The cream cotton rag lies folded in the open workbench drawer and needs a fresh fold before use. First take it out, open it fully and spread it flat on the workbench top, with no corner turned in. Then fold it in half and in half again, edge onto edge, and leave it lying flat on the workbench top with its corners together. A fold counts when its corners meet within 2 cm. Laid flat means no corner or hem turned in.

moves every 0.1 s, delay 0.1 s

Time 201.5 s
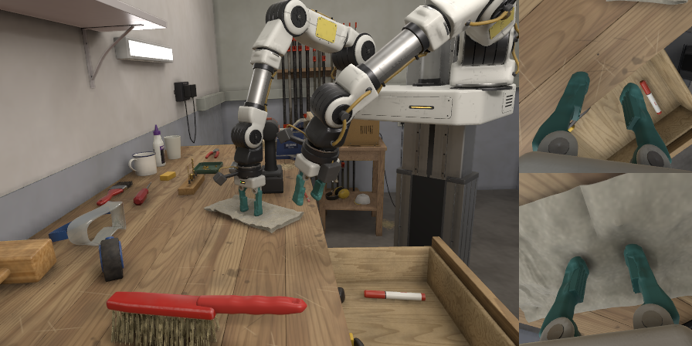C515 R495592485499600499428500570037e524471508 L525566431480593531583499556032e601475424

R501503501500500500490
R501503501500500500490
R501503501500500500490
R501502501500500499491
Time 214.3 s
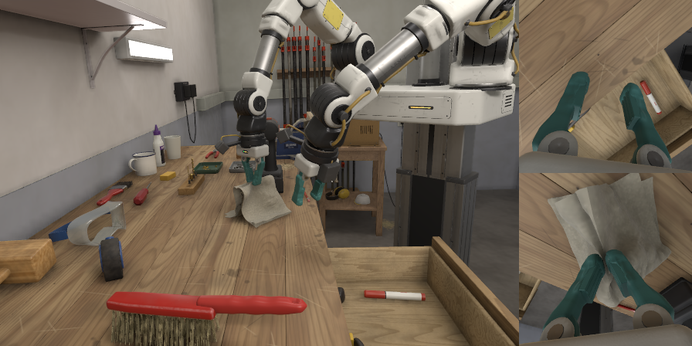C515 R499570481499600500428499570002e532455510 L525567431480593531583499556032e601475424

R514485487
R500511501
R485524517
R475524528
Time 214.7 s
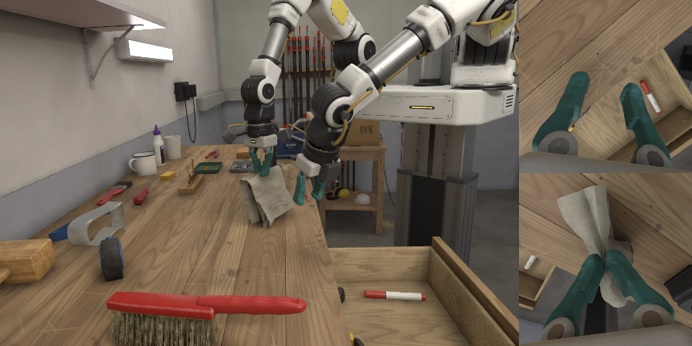C515 R502567477500600500428500570002e537450510 L526566431480593531583499556032e601475424

R471521532
R472521533
R472521532
R472523531
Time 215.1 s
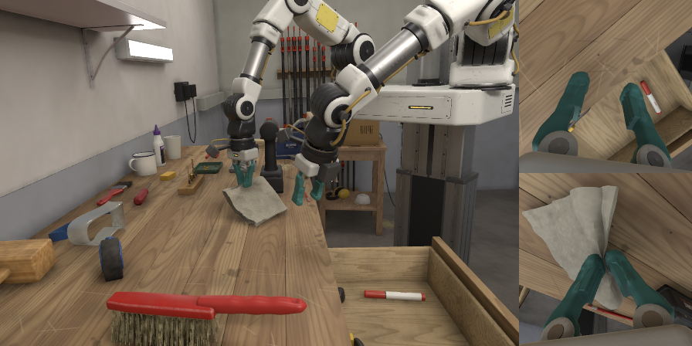C515 R490576489501600500428500570002e527458514 L525566431480593531583499556032e601475424

R472524530
R473523530
R476521528
R479518525
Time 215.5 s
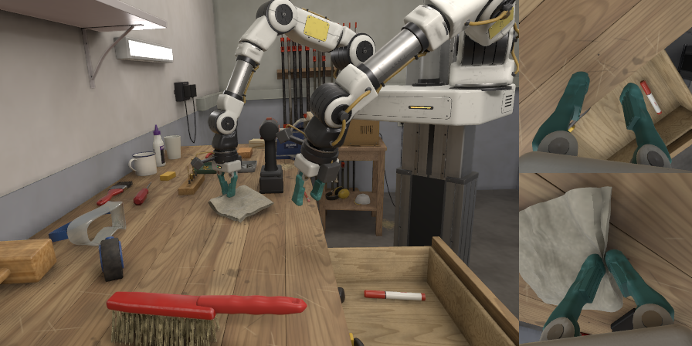C515 R478586501501600500428501570002e518468520 L525566431480593531583499556032e601475424

R483513519
R488509514
R494504508
R498501503
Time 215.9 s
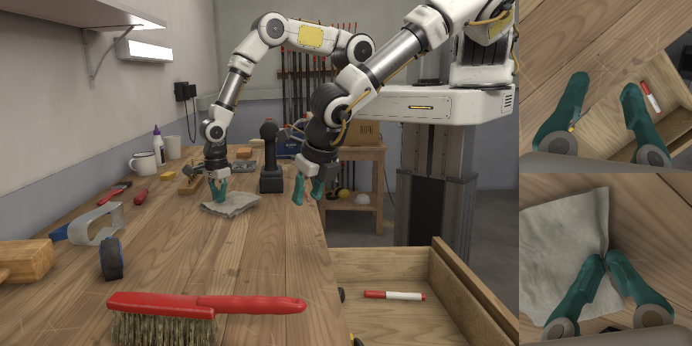C515 R471592508501600500428500570002e514476525 L525566431480593531583499556032e601475424

hold
hold
L501499500
L498500503500501501540
L494502508
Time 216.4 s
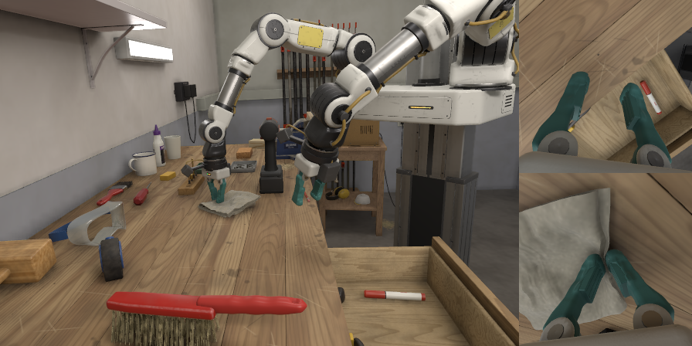C515 R470592508500600500428500570002e513476526 L525566431480593531583499556032e601475424

L487506516501501502500
L480510524502502502500
L476512529503502503500
L473512532503502503500
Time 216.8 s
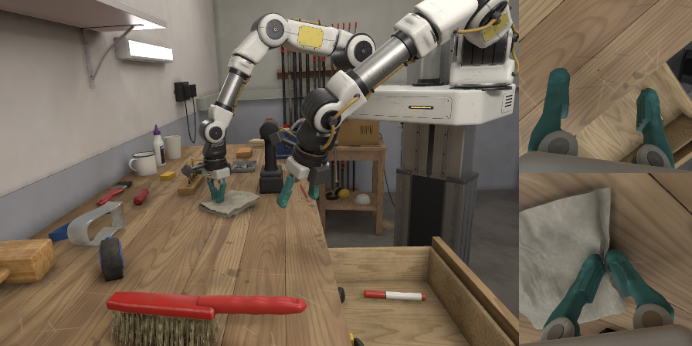C515 R470592508500600500428500570002e513476526 L520569437479592533584500554072e597478426

L472512533503502504500
L472513532503502504500
L473513532503502504500
L473513532503502504500
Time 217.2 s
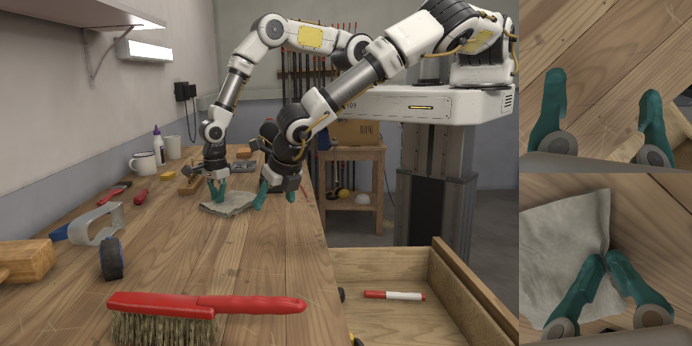C515 R470592508500600500428500570002e513476526 L507575449476589538586502551072e587487432

L472512532503502504500
L473512531502502504500
L478511527502501503500
L484508521502501502500
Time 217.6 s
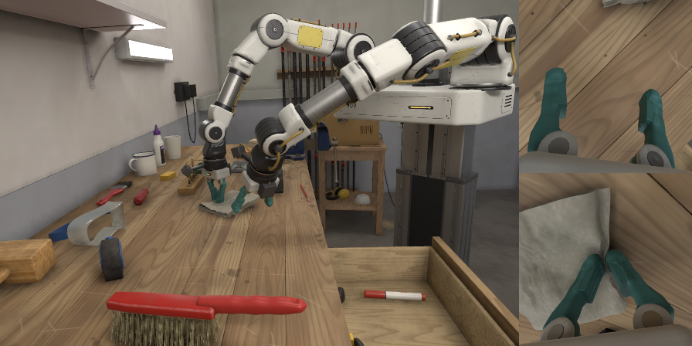C515 R470592508500600500428500570002e513476526 L495580461473587542587504548072e579499442

L491504512
L497501505
hold
L502499499500500501500
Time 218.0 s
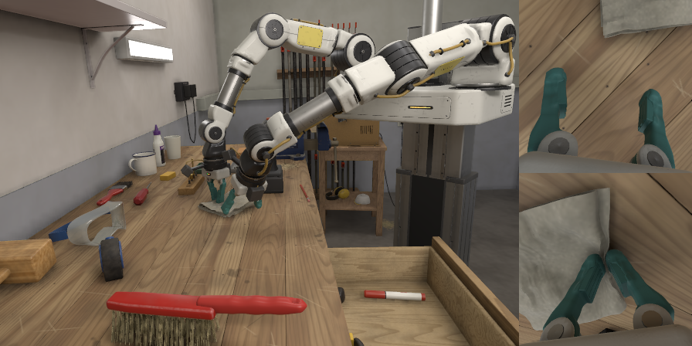C515 R470592508500600500428500570002e513476526 L489583467472586544588504547072e575505450

hold
hold
R503492498 L504495501501497501500
R506484495 L508490503503495503500
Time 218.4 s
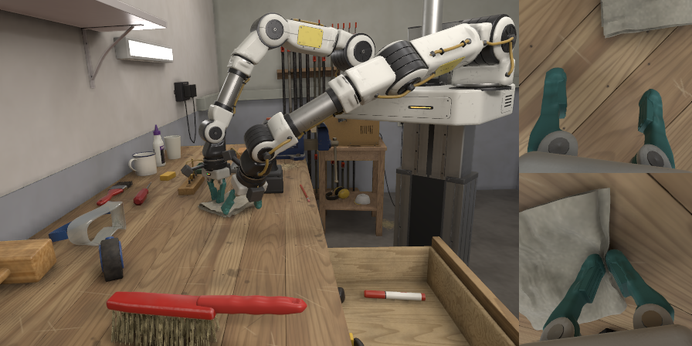C515 R470592508500600500428500570002e513476526 L489583467472585544588505547072e576505450

R509474491 L513484503505491505500
R512467489 L518481504506488506500
R512462488501498500500 L519480505507487506500
R510460489500496500500 L519480506507488506500
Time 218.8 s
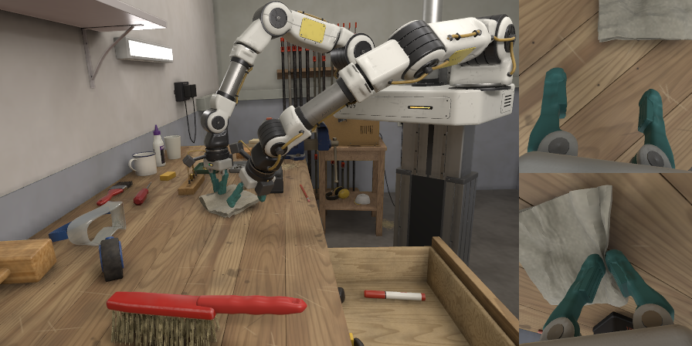C515 R473583506500600500428500570002e517468524 L493578468461581544581508558072e581495439

R509460490500494499500 L517480508508488505500
R507460491500491499500 L516480509508487505500
R506462491500485500500 L514481510507488505500
R505464492500479500500 L512482509506489505500
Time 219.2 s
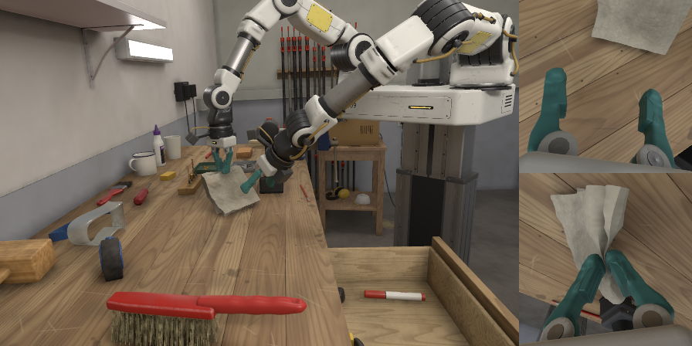C515 R477567501500600500423500563002e523455525 L500570472447573543568507573072e588485431

R504469493501474500500 L510485509505491505500
R503475496501472500500 L508488508505492504500
R502480497500471500500 L506490507504494503500
R502482497500472500500 L504491506503495503500
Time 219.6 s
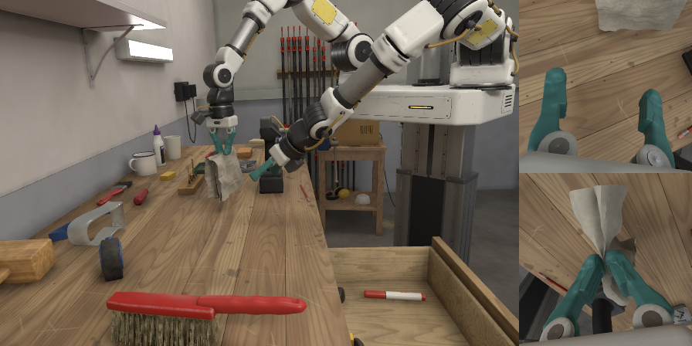C515 R478554499499600501406499534002e528448528 L504564475436566540557506582072e591479430

R501484497500471500500 L504492506503495502500
R502486498500471500500 L504493506503496502500
R501487499500471500500 L504493506502496502500
R501487498500471501500 L503493505502496502500
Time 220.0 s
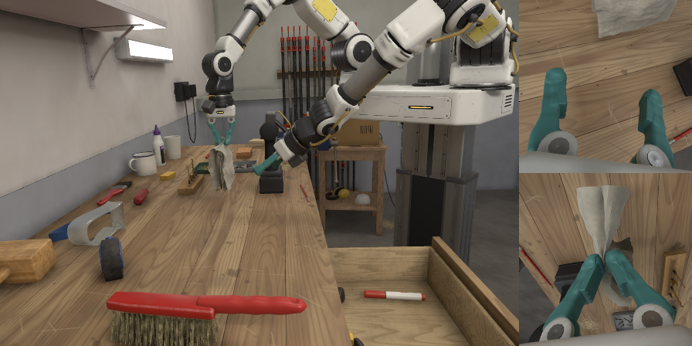C515 R478548498499600500400500493002e529445532 L505561478431562537551504586072e592477430

R501487498500471501500 L504493506502496502500
R502487498500472500500 L503493505502496502500e499494503
R502486498501472500500 L504493506502496502500e498494504
R501486498501471500500 L504493506502496502500e499496503
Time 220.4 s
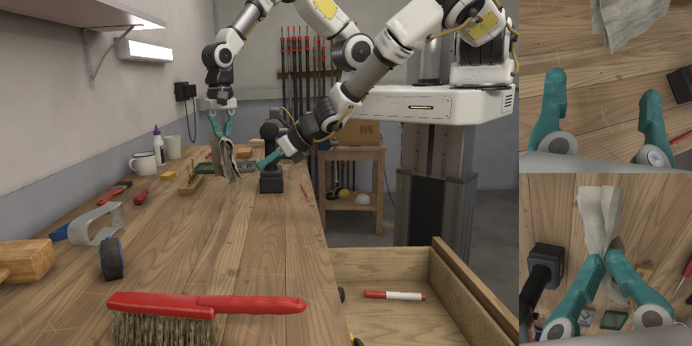C515 R478543497499600500412499453002e530444535 L506558480427559535545503589072e592474431

R502486498500471500500 L504493506502496502500e499498502
R502486498500472500500 L503493505503496502500e499497502
R502486498500472500500 L503492505503496502500e499497502
R501487498500474500500 L504493505502496502500
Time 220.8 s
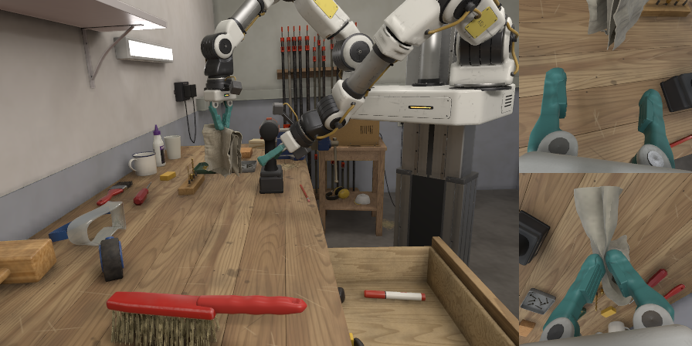C515 R479537496499600500437499422002e531442537 L506556482424556532540501592072e592472432

R501490499500480500500 L504494504501496502500
R502493499500486501500 L502496503501497502500
R502496500
R502498500500498500500 L501498501
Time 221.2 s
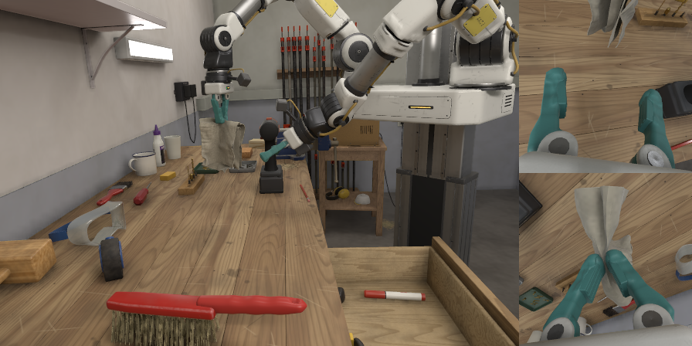C515 R478534495498600500463499407002e531441539 L507554484421553529535500594072e591471433

hold
hold
hold
hold
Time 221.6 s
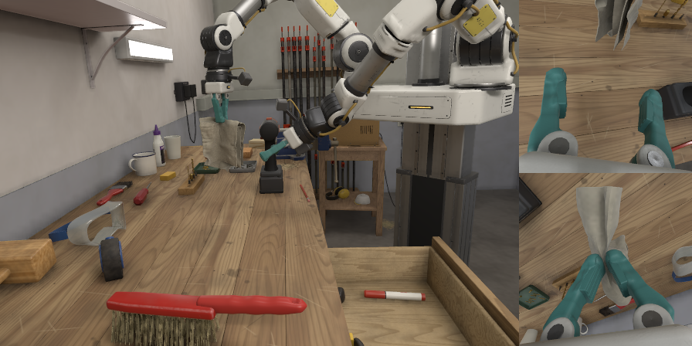C515 R479533495499600500465499406002e531441540 L507553484420553529535500594072e591471433

hold
R502498499
hold
hold
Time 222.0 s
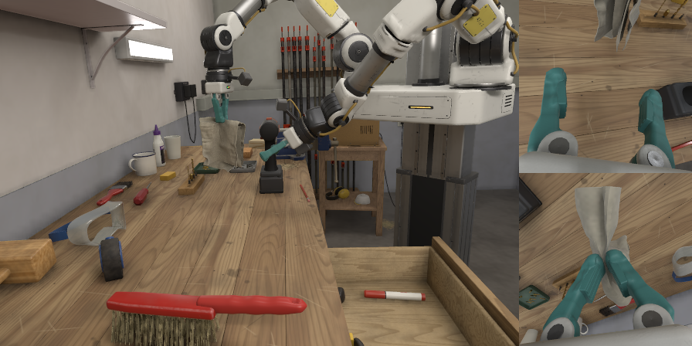C515 R479533495499600500465499406002e532441539 L507553484420553529535500594072e591471433

hold
hold
hold
hold
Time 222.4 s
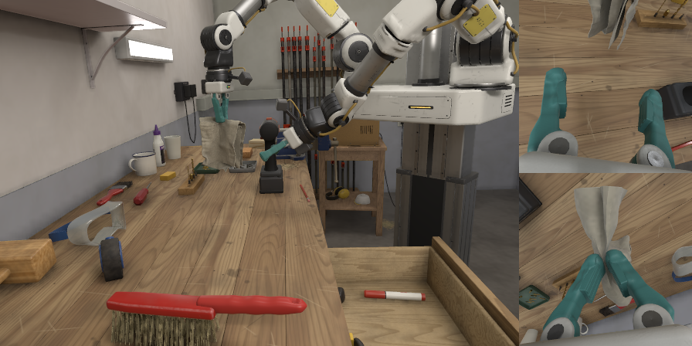C515 R479533495499600500465499406002e532441539 L507553484420553529535500594072e591471433

hold
hold
hold
hold
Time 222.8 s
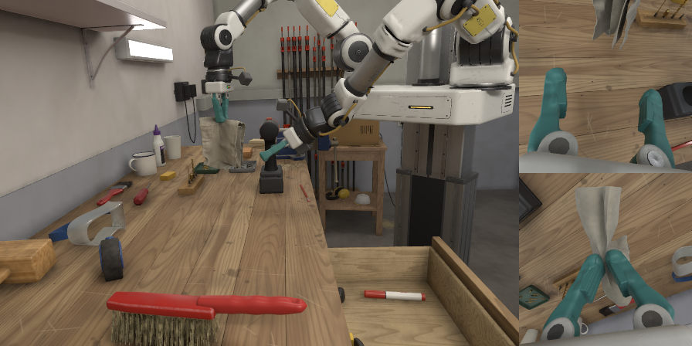C515 R479533495499600500465499406002e532441539 L507553484420553529535500594072e591471433

R501500501500504500500 L505500497500501499500
R501502502500509500500 L508501494499501498500
R500504503500516500500 L513502489498501496500
R499505504500523500500 L517503485497502494500
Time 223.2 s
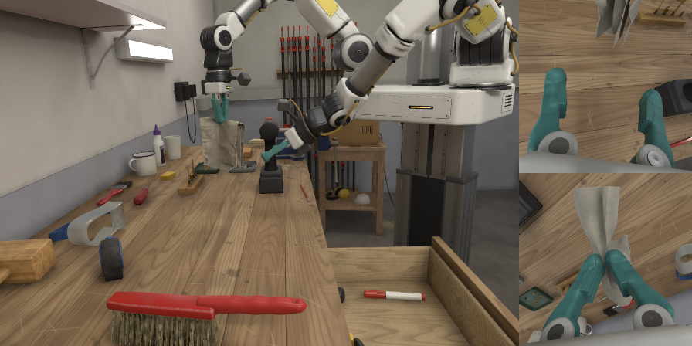C515 R478534495499600500459499409002e531441539 L508554483421554530535500593072e592470432

R498505504500527500500 L520504483497503493500
R497506504500528500500 L520504482496503494500
R497506504500529500500 L521504482496502494500
R497506504500529500500 L521504482497502493500
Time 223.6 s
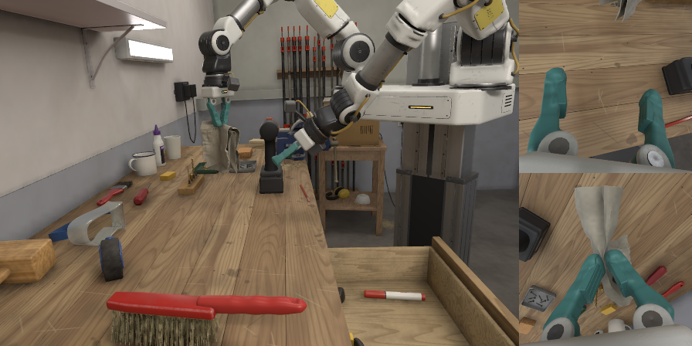C515 R477536497499600500430500429002e531442537 L516555477427562530539501592072e597465431

R497506505500529500500 L521504482497503493500
R498507505500528500500 L520504482496503493500
R497508505499529500500 L520504482496502493500
R497509505499529500500 L521504481496502493500
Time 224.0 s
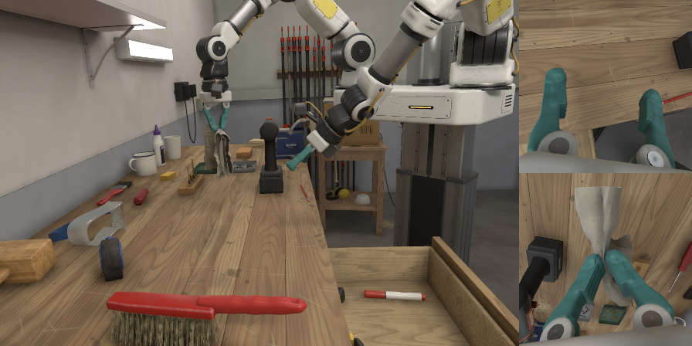C515 R475540499500600500407500463002e530443535 L524557470435570529542501591072e602461429

R497510506500529500500 L521504482496503493500
R497510506500529500500 L521504481496503493500
R496511505500529500500 L521504482497503493500
R496511506500529501500 L521504482497502493500
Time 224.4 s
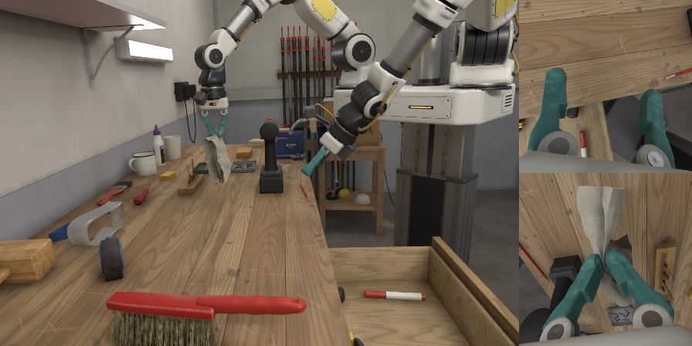C515 R473544501500600500400500504002e528445533 L533559462443578528545501589072e607457429

R497511506500529501500 L520504482496502493500
R497511507500529500500 L520504482496503493500
R497511506500528500500 L519503483497503493500
R497510505500525500500 L518503484497502494500
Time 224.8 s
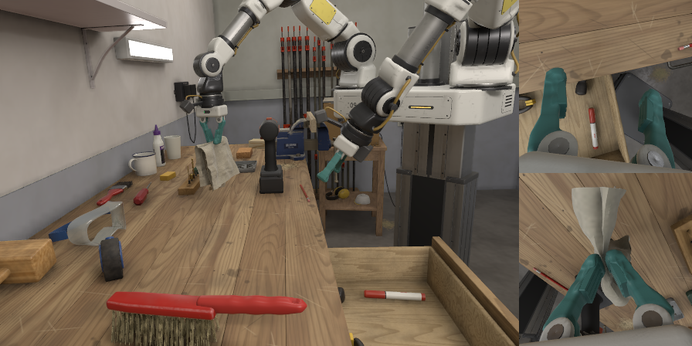C515 R471549503500600500410500544002e527448531 L541561455453584526549501587072e611454429

R498507504500520501500 L515502487497502496500
R499505503500514500500 L511502491498501497500
R500502502500507500500
L502500499
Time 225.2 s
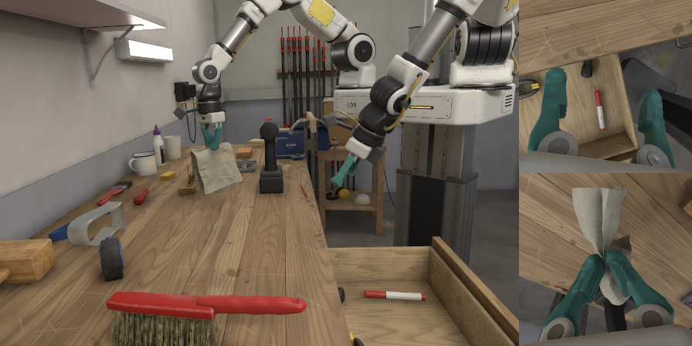C515 R470553505500600500427500568002e525450529 L547563450459588524551500586072e613453429

hold
hold
hold
hold
